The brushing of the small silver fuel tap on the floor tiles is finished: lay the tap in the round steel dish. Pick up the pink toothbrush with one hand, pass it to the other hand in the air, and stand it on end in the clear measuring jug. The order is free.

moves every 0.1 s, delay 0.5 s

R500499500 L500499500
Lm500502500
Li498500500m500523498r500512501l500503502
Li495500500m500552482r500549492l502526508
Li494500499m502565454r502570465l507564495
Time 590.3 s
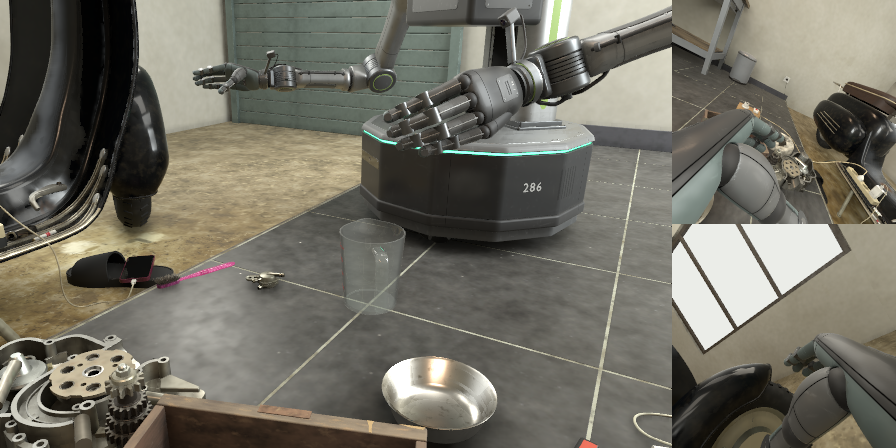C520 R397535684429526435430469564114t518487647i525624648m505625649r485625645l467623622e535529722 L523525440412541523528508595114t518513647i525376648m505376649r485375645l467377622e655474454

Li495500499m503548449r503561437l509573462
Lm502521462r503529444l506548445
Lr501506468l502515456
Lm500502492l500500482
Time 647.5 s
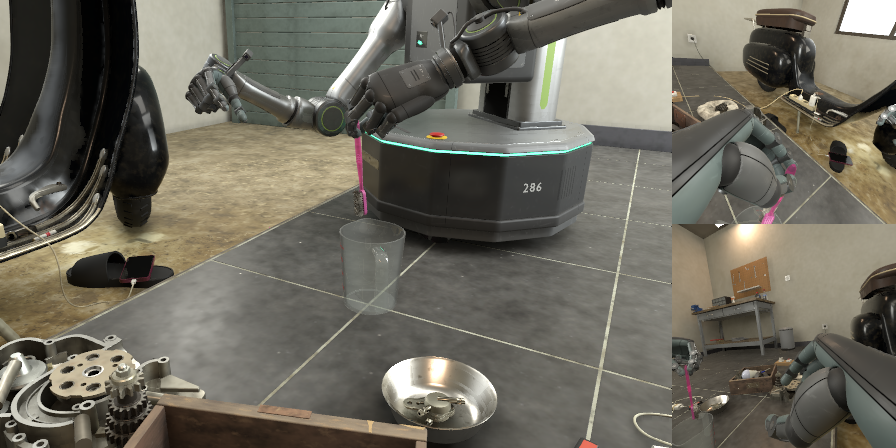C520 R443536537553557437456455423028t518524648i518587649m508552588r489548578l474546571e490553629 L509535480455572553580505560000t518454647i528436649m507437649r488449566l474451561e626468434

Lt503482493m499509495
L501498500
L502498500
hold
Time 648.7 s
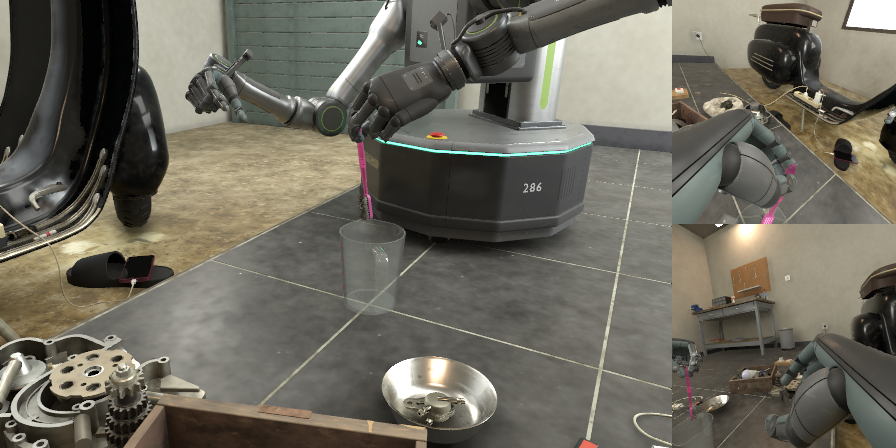C520 R443536537553557437456455423028t518524648i518587649m508552588r489548578l474546571e490553629 L509536479456573552579503562000t518454647i528436649m506437648r488449566l474451561e626467434

L503536505499504500500
L502540504499503500500
L501546502
L501548502
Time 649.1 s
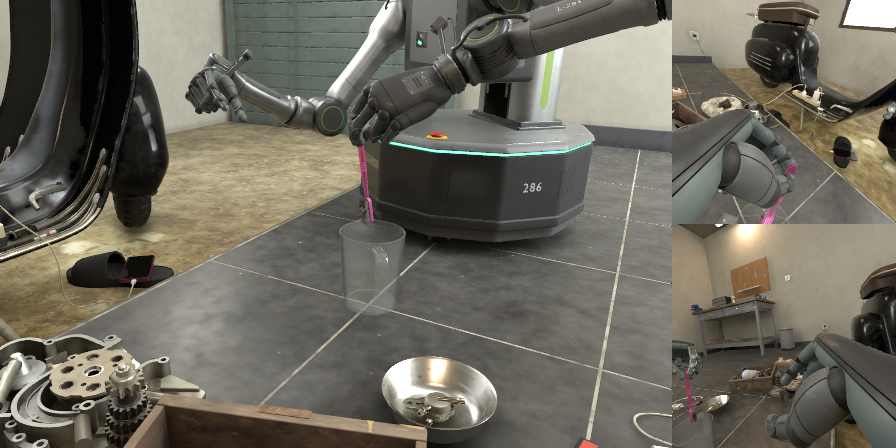C520 R443536537553557437456455423028t518524648i518587649m508552588r489548578l474546571e490553629 L510539479457574552580504560000t518454647i528436649m506437648r488449566l474451561e628472434

L501548502
L501544501
L500537501
L500531500
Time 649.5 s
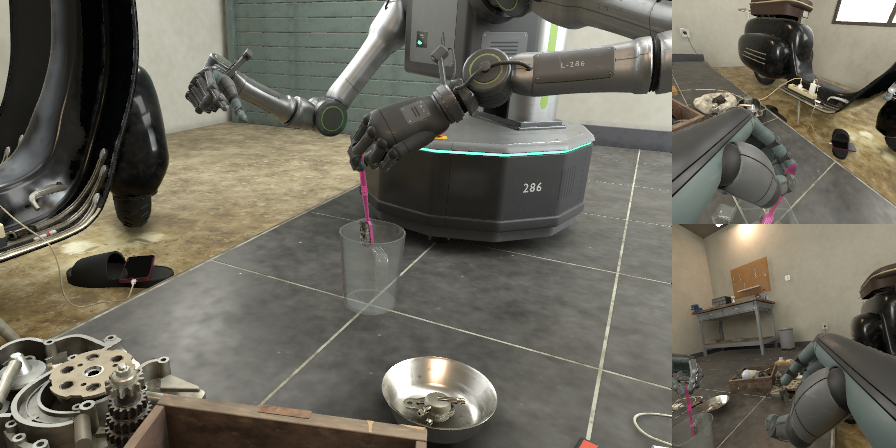C520 R443536537553557437456455423028t518524648i518587649m508552588r489548578l474546571e490553629 L511551480459574553582505556000t518454647i528436649m506437648r488449566l474451561e636499441

L500524500i497511496m500508496
L500518500
L500511500
hold
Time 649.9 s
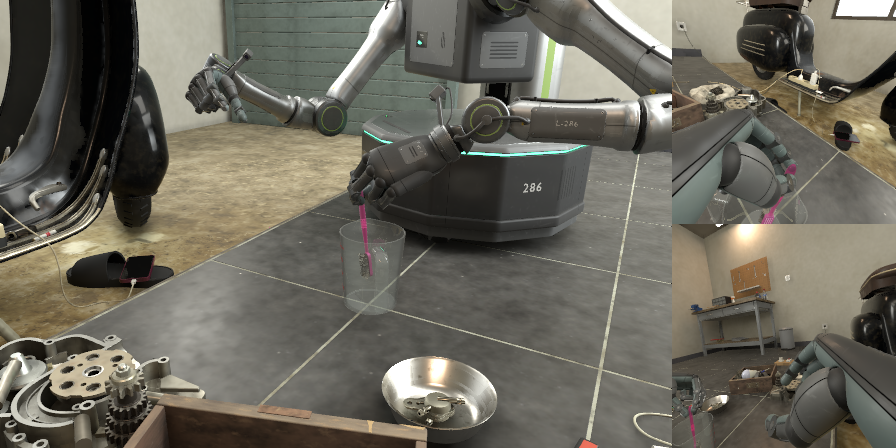C520 R443536537553557437456455423028t518524648i518587649m508552588r489548578l474546571e490553629 L511567481459574553583505556000t518454647i528436649m506437648r488449566l474451561e639524454

hold
hold
hold
hold
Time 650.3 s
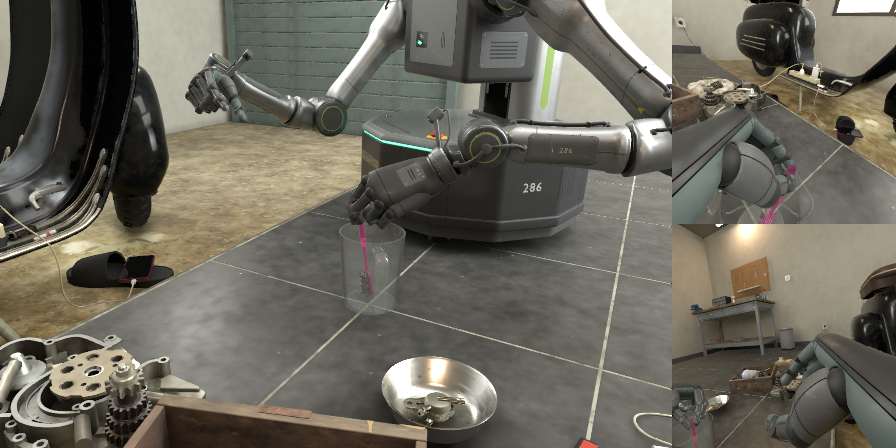C520 R443536537553557437456455423028t518524648i518587649m508552588r489548578l474546571e490553629 L511575481459574553583505556000t518454647i527435649m507437648r488449566l474451561e640535462

L501498500t502488496i499507497m500505497
L501498499t500497499i500502499m500501499
Lt500501500i500499500m500499500
L501497499
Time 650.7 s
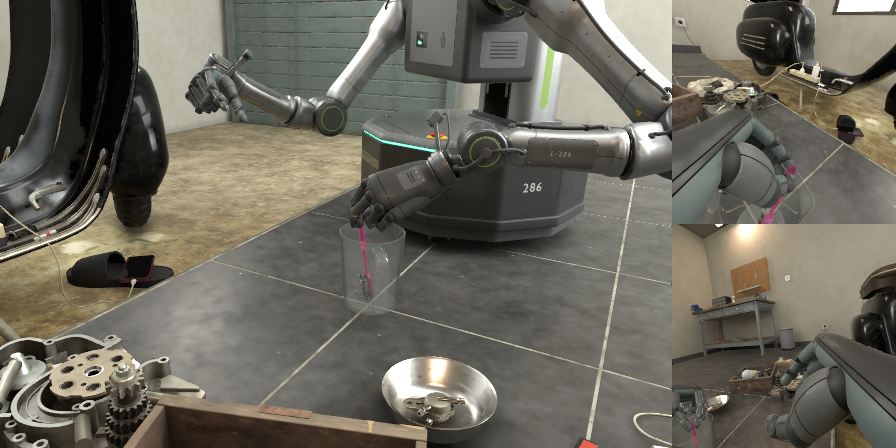C520 R443536537553557437456455423028t518524648i518587649m508552588r489548578l474546571e490553629 L511576481459574553583505556000t518454647i527435649m507437648r488449566l474451561e640536463

L502492497t500501500i499499500m500499500
L504486496i500499500
L506475493t500503500i500496500m500496500
L507466492t500508500i500492500m500491500r500502504l501502504
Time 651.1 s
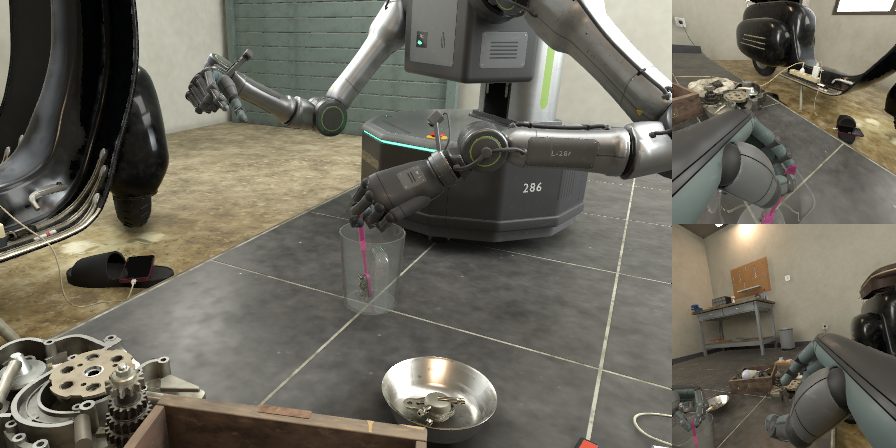C520 R443536537553557437456455423028t518524648i518587649m508552588r489548578l474546571e490553629 L511576481459574553583505556002t518455647i528435649m507436648r488449566l474451561e640536463

L507458492t500511500i500489500m500488500
L506455493t500513501i501488500m500487501r500503508l501502507
L505455494i501491500m500490501r500500505
L504459496t500505500r500500504l500501504
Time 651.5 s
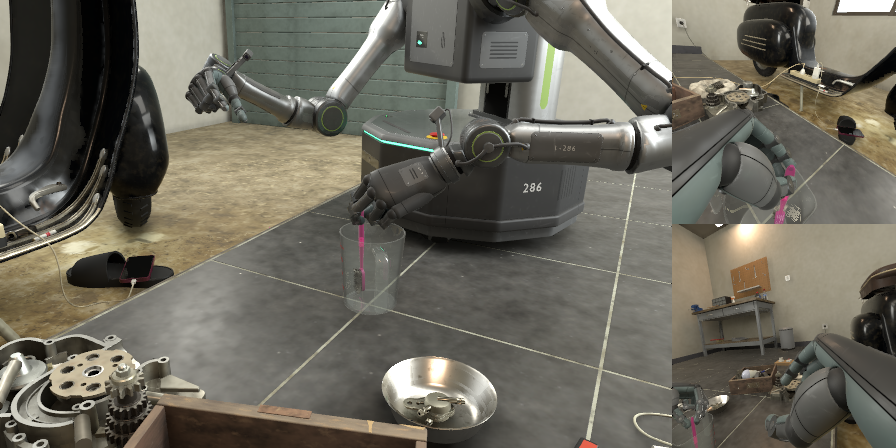C520 R443536537553557437456455423028t518524648i518587649m508552588r489548578l474546571e490553629 L512573480459574553583505556005t518456647i527433649m507435648r488449566l474451561e641533461

L502463498r500500502
L502467499r500500502l500500502
L502472500r500500502l501500502
L502477500r500500502l501500502
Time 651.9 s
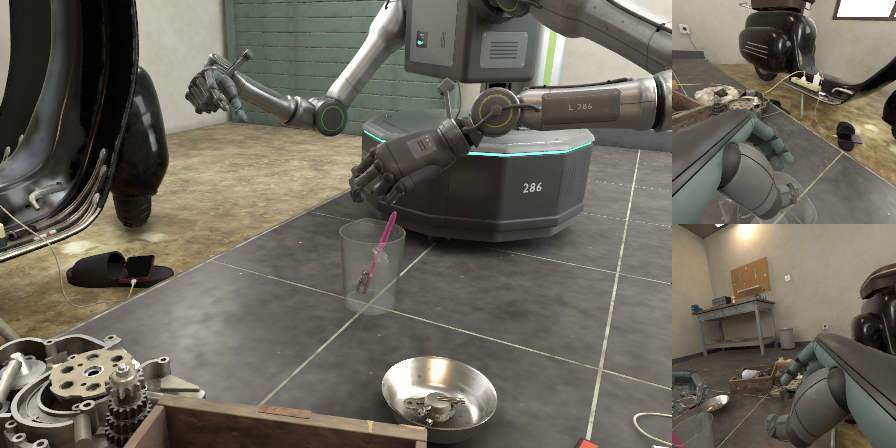C520 R443536537553557437456455423028t518524648i518587649m508552588r489548578l474546571e490553629 L514560477459575553583505556030t517468648i528421649m507421649r488451573l474453566e641513449

L501482500
L501483500r500501501
L501486501r500501501
L501490502
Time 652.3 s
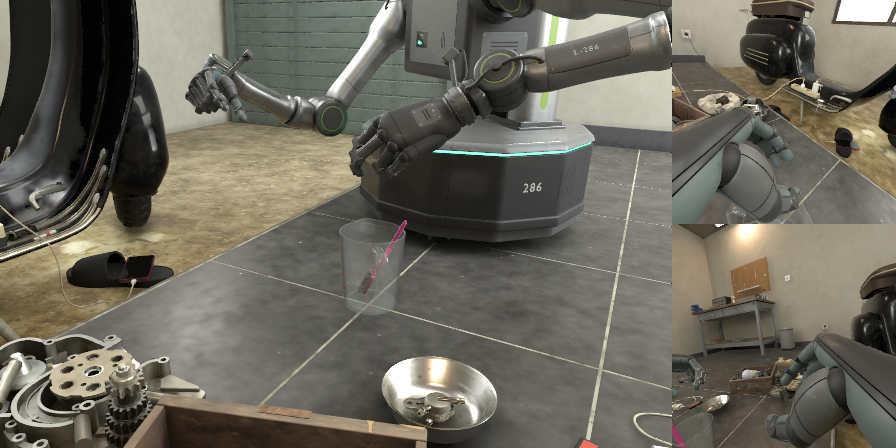C520 R443536537553557437456455423028t518524648i518587649m508552588r489548578l474546571e490553629 L515549475459575553583505556036t518471648i528418649m507417649r488451576l474454569e637487439

hold
hold
hold
hold
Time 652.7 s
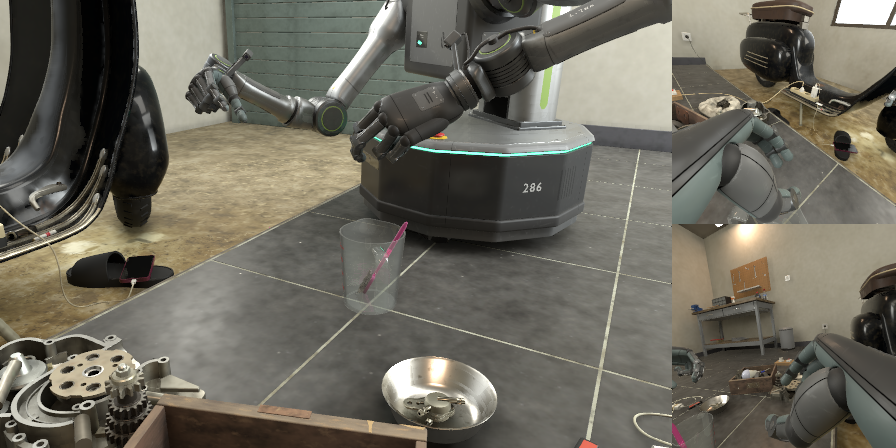C520 R443536537553557437456455423028t518524648i518587649m508552588r489548578l474546571e490553629 L515543475459574553583505556036t518471648i528418649m507417649r488452578l475454571e630468435

hold
hold
hold
hold
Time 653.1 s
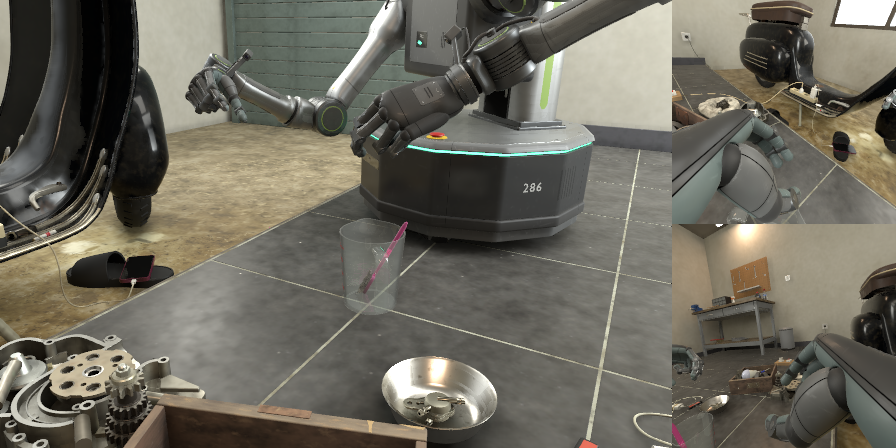C520 R443536537553557437456455423028t518524648i518587649m508552588r489548578l474546571e490553629 L515541476459574553583505556036t518471648i528418649m507417649r488452578l475454571e626461434

hold
hold
hold
L501498500
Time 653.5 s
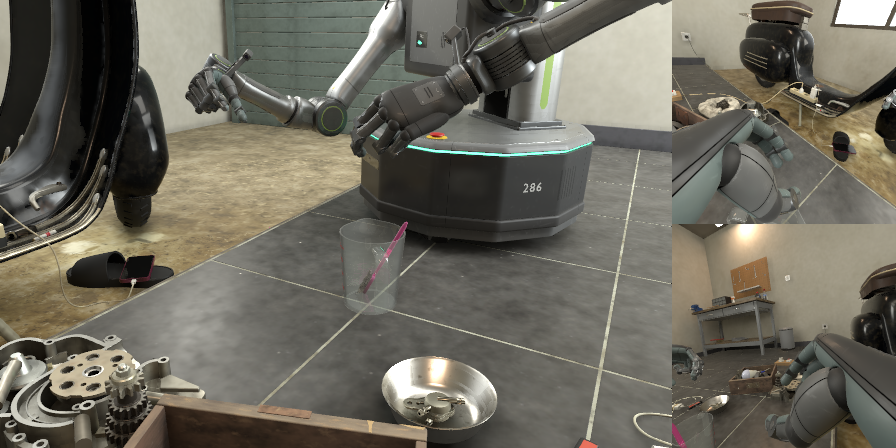C520 R443536537553557437456455423028t518524648i518587649m508552588r489548578l474546571e490553629 L515541476459574553583505556036t518471648i528418649m507417649r488452578l475454571e626461434

hold
hold
hold
hold
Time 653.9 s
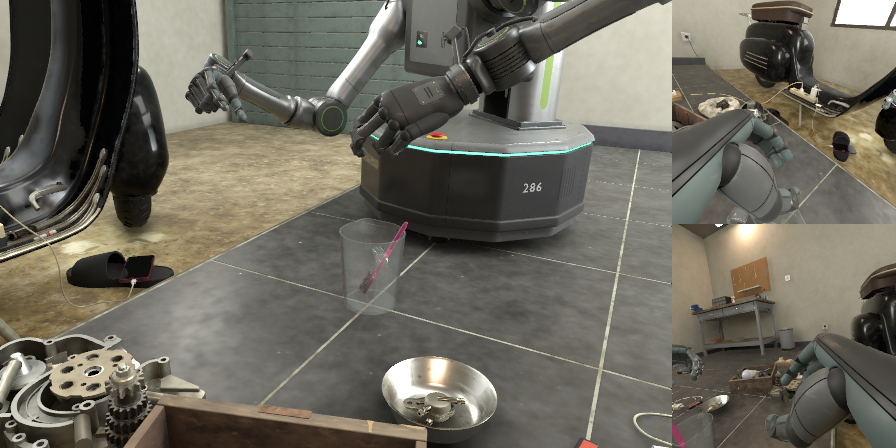C520 R443536537553557437456455423028t518524648i518587649m508552588r489548578l474546571e490553629 L515541476459574553583505556036t518471648i528418649m507417649r488452578l475454571e626461434

hold
hold
hold
hold
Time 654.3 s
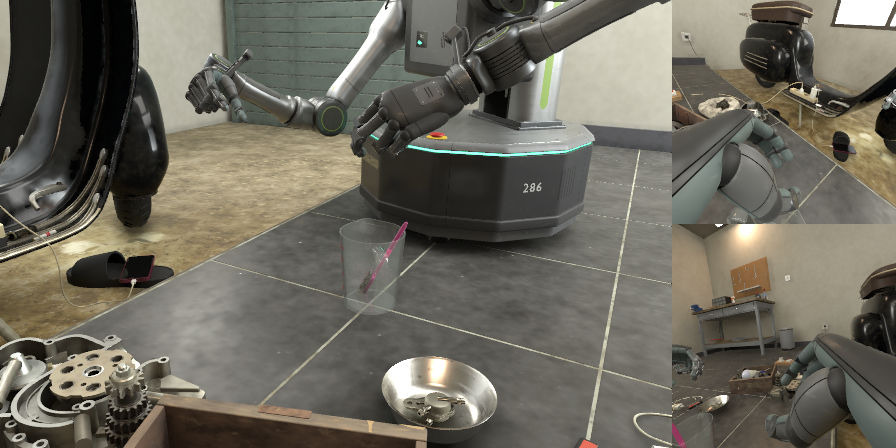C520 R443536537553557437456455423028t518524648i518587649m508552588r489548578l474546571e490553629 L515541476459574553583505556036t518471648i528418649m507417649r488452578l475454571e626460434

hold
hold
hold
hold
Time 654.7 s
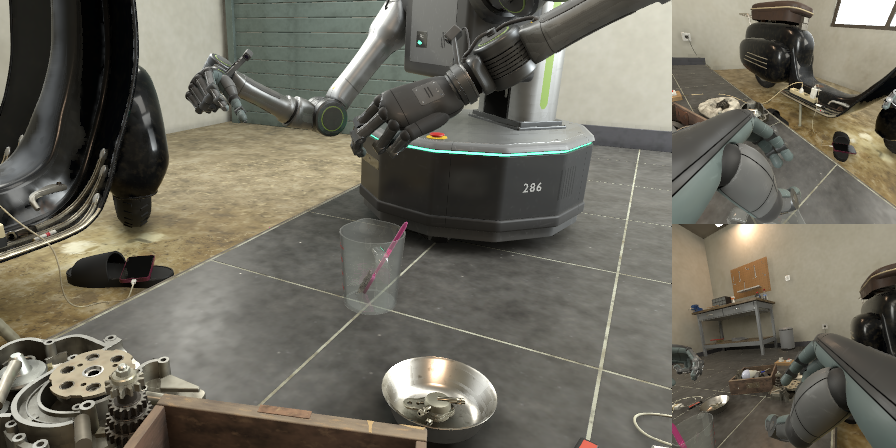C520 R443536537553557437456455423028t518524648i518587649m508552588r489548578l474546571e490553629 L515541476459574553583505556036t518471648i528418649m507417649r488452578l475454571e626460434

done
